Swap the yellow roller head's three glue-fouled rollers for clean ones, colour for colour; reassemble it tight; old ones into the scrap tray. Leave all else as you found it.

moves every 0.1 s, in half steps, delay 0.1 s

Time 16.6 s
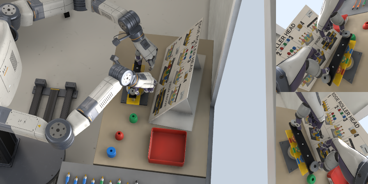C557 R497906519500600500589500546040t509521623i524576626m506576625r490540566l479539560e422867445 L501906550500600500425500566022t521477624i515423625m506456575r490460566l478461560e427879624

R471502521t509496502 L503500532t493502500
R467502507t508491502 L491500531t494506501
R469502491t504489502 L482498520t497508501
R476502481t500490501 L476498510t500507501
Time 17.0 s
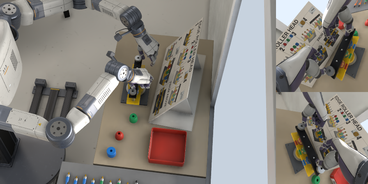C557 R492906522500600500589500546042t520520625i524576626m506576625r490540566l479539560e422867444 L500906557500600500425500566023t511478624i515423625m506456575r490460566l478461560e425879627

R487502473t498494500 L475500501t502506501
R496502472t496496499 L473502494t504505501
R489500472t495499499 L473498499t505502500
R478498477t495502499 L472496509t506499500
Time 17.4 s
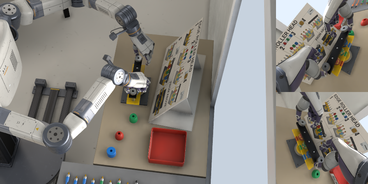C557 R489906517500600500589500545049t518512624i524576626m506576625r490540566l479539560e420867439 L495906557500600500425500566032t512486625i515423625m506456575r490460566l478461560e423880631

R477496485t496504500 L479496515t505497500
R487494496t499504500 L489496509t501498500
L499496504
L502498501t499499500
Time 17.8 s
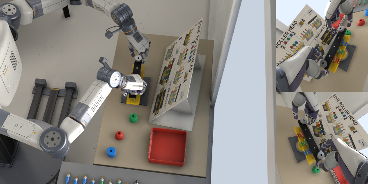C557 R486905515500600500589500545045t515516624i524576626m506576625r490540566l479539560e418867435 L492906559500600500425500566029t516484624i515423625m506456575r490460566l478461560e421879633

hold
hold
hold
Rt500505500i500494500m500495500 Lt500495500i500504500
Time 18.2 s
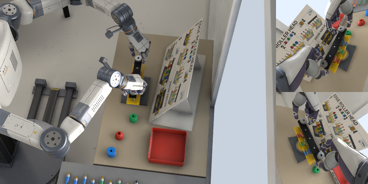C557 R486906515500600500589500545045t515517624i524576626m506576625r490540566l479539560e418867435 L492905559500600500425500566029t515483625i515423625m506456575r490460566l478461560e421879633

hold
Ri500494500m500495500 Lt500495500i500504500
Rt500504500i500493500m500495500 Lt500496500i500504500
Ri500494500m500495500 Lt500496500i500504500
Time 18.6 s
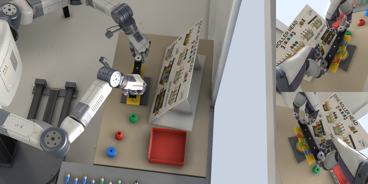C557 R486906515500600500589500545034t515522624i524570626m506571625r490540566l479539560e418867436 L492906559500600500425500566021t515478625i515427625m506456574r490460566l478461560e421879633

Rt500504500i500493500m500495500 Lt500496500i500504500
Rt500504500i500498499m500495500 Lt500495500i500504500
Rt500504500i500499499m500499500 Lt499495500i499504500
Rt500504500 Lt499498500i499504500
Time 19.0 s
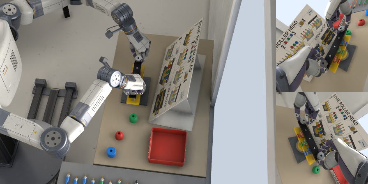C557 R486906515500600500589500545025t515526624i524565626m506566626r490540566l479539560e418867436 L492906559500600500425500566014t515473625i515432625m506456574r490460566l478461560e421879633

Rt500503499i500496499m500497498 Li499500500
Rt500506499i499493499m500494498r500500498l500500498 Lt501494499i501504499m500500499r500500499l500500499
Rr500500497l501500497 Lt501490497i501509497m500500497r500500497l501500497
R500496500t500506499r500500497 L500496500i501508498
R499484498t500507498r500500497l501501497 L500482500t501490497i501508498m500500497r500500497l501499497
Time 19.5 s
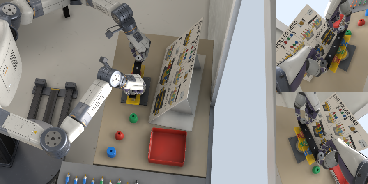C557 R486905515500600500589500545023t515527625i524564626m506565625r490540563l479539557e418867436 L492905559500600500425500566012t515472624i515434625m506456572r490460564l479461557e421879633

R494470498500498500500r500500497 L494466500500504500500m500500497r500500497
R479460500500490500500r500500497l500500498 L476456503500514500500m500500497r500500497l500500498
R462466503500480500500t500505499i500497499m500497499r500500497l500500498 L458460509500522500500t500491498m500500497r500500497l500500498
R445492503500470500500r500501498 L442482512500530500500e474490532
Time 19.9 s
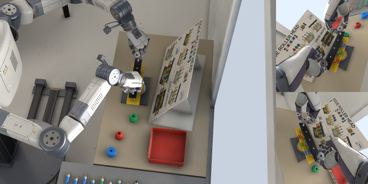C557 R483899515500600500586500551023t515526624i524563626m506565625r491540560l479540554e418864434 L488898560500600500431500572012t515471624i515433625m506456568r490460560l479460555e420877635

R437524503500466500500l500501499 L434512512500536500500i501509498m500500497r500499497l500499498
R437552503502464501500t501506499i499497499r499502499 L434544512500538500500
R441570502500466500500 L442566512500534500500t501491498m500500497r500499498l500499498
R449584502500472500500t501507498 L455588510499526502500
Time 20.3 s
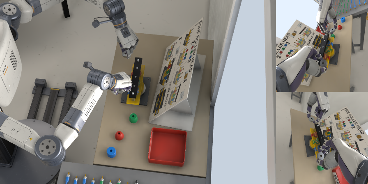C557 R470908516500600500571500570023t515526624i524563625m506565625r490541558l479541553e414870427 L475905563501600500451500587012t515472624i515433625m506456565r490459558l478459552e412879642

R458592502499478502500 L467600507499518502500m500499498r500499499
R468592501501482502500t500506499 L474602505499514502500
R479582500502488501500 L480592505500512500500
R487568501 L487576502m500500499r499499499
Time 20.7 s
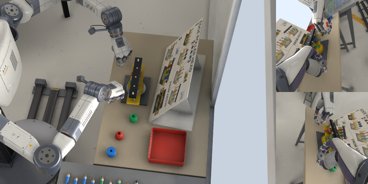C557 R463926516500600500561500579023t515526624i524563625m506565625r490542558l478541553e410880424 L470925564500600500461500592012t515472624i515433625m506455563r490458557l478459552e406886645

R496550501500498500500 L496556501
R500536500 L500540500
R500524500 L500528500e500502500
R500512500
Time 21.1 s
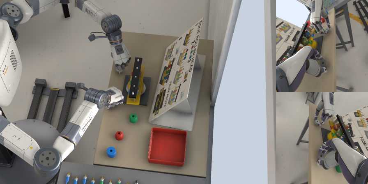C557 R463934516500600500560500580023t515526624i524563625m506565625r490542558l478541553e409884424 L469934564500600500462500592012t515472624i515433625m506455563r490458556l478459551e405889645

hold
hold
L500500500
Ri500498499m500498499 Lt500492498i501508498l500500499
Rt500503500i500499500m500499500 Lt500497499i501504499l500500499
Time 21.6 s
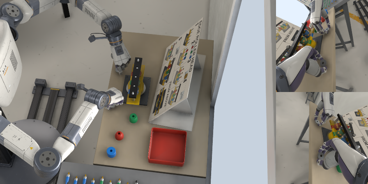C557 R463935516500600500560500580023t515526624i524563625m506565625r490542558l478541553e409884424 L469934564500600500462500592012t515472624i515433625m506455563r490458556l478459551e405888646

R500498500t500499500i500501500m500501500 L500498500t500501500i500499500l500500501
Rt500497500i500502500m500502500 Lt500502500i500497500l500500501
R500496500t500495500i500504500m500504500 L500496500t500504500i500495500
R500488500t500491500i500511500m500510500r500500502l500500502 L500488500t500509500i500492500m500501504r500501502l500500501
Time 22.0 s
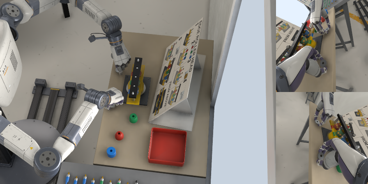C557 R463934516500600500560500580027t515524625i524565625m506566625r490542558l478541553e409884424 L469934564500600500462500592016t515474624i515431625m506455563r490458556l478458552e405888646

R500474500t500495500l500499504 L500476500i500495500m500502507r500502506l501502503
R503452503500504500500m500505500 L503454503t500505500m500501508r500500505l501501503
R508430507500510500500r500500502l501499503 L507434506500498500500m500500506r500501503l501503504
R517418513500520500500l501499503 L513416512500494500500m500499504r500500502l501502503
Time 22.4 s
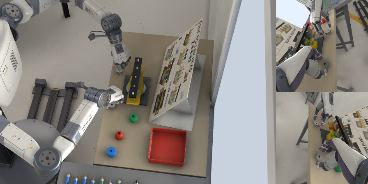C557 R463927517500600500562500579043t515518625i524575625m506575626r490542561l478540557e411880424 L470928564500600500462500592026t515482624i515425625m506457570r490459561l478460555e406886646

R525414522500530500500r500500502l500500502 L524406519500488500500m500500503r500500502l501501503
R532426526500536500500r500500502 L539410532500482500500r500500502
R536438527498538499500r500500502l500500501 L554422545499478502500r500500502
R536454527498538499500r500500502 L560448551499474502500r500500502l500500501
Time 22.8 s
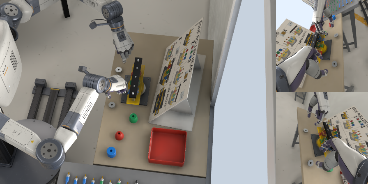C557 R468911521500600500577500564043t515518625i524575625m506575626r490541563l478539559e416871431 L475910569500600500453500588026t515482624i515425625m506457574r490459564l479462558e409880646

R535464529500540500500 L564472552500472500500r500500502l500500501
R533474528500540500500r500499501 L552492542501476498500
R534478526500540500500r500499501 L537496531501484498500r500501501l500499501
R534484526500540500500 L520500518502490501500
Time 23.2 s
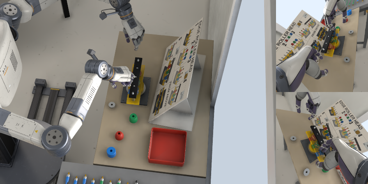C557 R475905526499600500590500543043t515518625i524575625m506575626r490541565l478539560e420867439 L486904578500600499439500580026t515482624i515425625m506457574r490459566l479462559e410878645

R536486527499540498500 L508500507
R535488529499540498500
R533488528500538500500e514492567
R534492526500538500500
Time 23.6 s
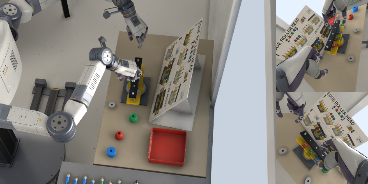C557 R483901532500600500599500512043t515518625i524575625m506575626r490540566l478539560e424863455 L489904580499600500436499577026t515482624i515425625m506457574r490460566l478461560e411878644

R534500526500540500500
R527518520499530498500
R515542513499516498500
R505552504500506500500
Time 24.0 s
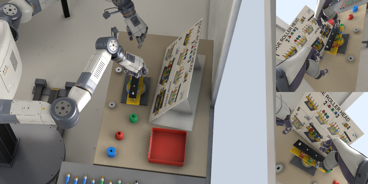C557 R488902536500600500600500490043t515518625i524575625m506575626r490540566l478539560e426863465 L489904580500600500436500577026t515482624i515425625m506457574r490460566l478461560e411878644

R500544500500502500500
R500524500
hold
R500500500
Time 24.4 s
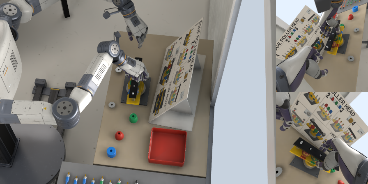C557 R489911537500600500599500487043t515518625i524575625m506575626r490540566l478539560e426867466 L489904580500600500436500577026t515482624i515425625m506457574r490460566l478461560e411878644

R500500500
hold
hold
Rt500503500i500497500m500497500 Lt500498500i500502500
Rt500506500i500495500m500494500 Lt500495500i500504500
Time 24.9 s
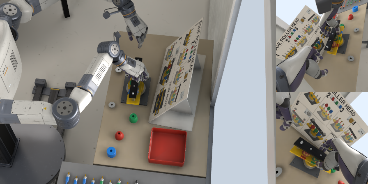C557 R489911537500600500599500487041t515519625i524575625m506575626r490540566l478539560e426867466 L489904580500600500436500577026t515482624i515425625m506457574r490460566l478461560e411878644

Ri500495500 Li500504500
Rt500505500i500495500m500494500 Lt500496500i500504500
Rt500505500i500495500m500494500 Lt500496499i500504499r500500499
Rt500505500i500494500m500499500 Lt500500501i500501500r500499500
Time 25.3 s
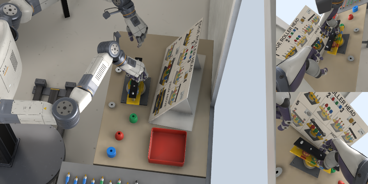C557 R489911537500600500599500487030t515524625i524569626m506568626r490540566l478539560e426867466 L489904580500600500436500577017t515475624i515431625m506457574r490460566l478461560e411878644

Rt500505498i499497499m500497498 Lt500496499i500504499
Rt501513496i499494498m500493497r500500498l501500498 Lt500501500i500499500
Rt502521494i498490497m500489496r500500497 Lt501494499i501504500r500500499
R500488500t502521494m500489496r500500497l501501497 Lt500501501i500498501r500501500
R498472499t502521494i499490497m499489496r500500497 Lt500496500i500503500r500500499
R489450501r500500497l501500497 Lt499503500i499498500r500500501
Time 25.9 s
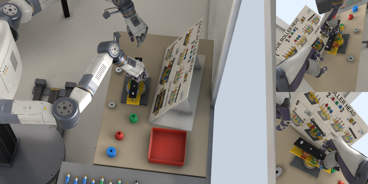C557 R489909537500600500599500487027t515526624i524568625m507568625r490540563l479540557e426865466 L489904580500600500436500577014t515473624i516432625m506457574r490460566l478461560e411878644

R476438503r500500497l500500498 Lt500502500
R446458507i498489497r500500497l500500498 Lt500503500
R418496510t501521494r500501497l500500498e500508479
R412546510 Lr500500499
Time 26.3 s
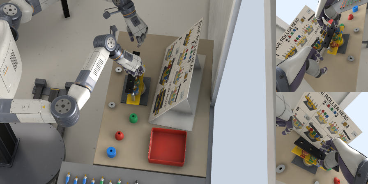C557 R482901538500600500599500487027t516526624i524568625m506567625r490540559l479540554e425862463 L489904580500600500436500577017t515475624i515431625m506457574r490460567l478461560e411878644

R427580508r500501498l500501498
R446600505 L503498490500494500500
R461600505 L502494478500486500500
R474590505r499501499l500501499 L503488461500478500500
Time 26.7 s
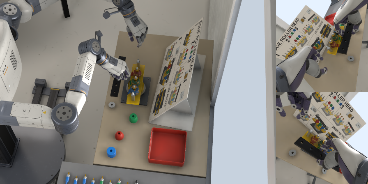C557 R469914539501600500599499487027t516526624i523568625m506567625r490541557l478541552e425869461 L489904580500600500435500576017t515475624i515430625m506457574r490460566l478461560e411878644

R487572502 L504486449501470498500
R496552501 L505486441500466500500e528488477
R498536499 L503488438500464500500e531490472
R500520500 L505490439500464500500
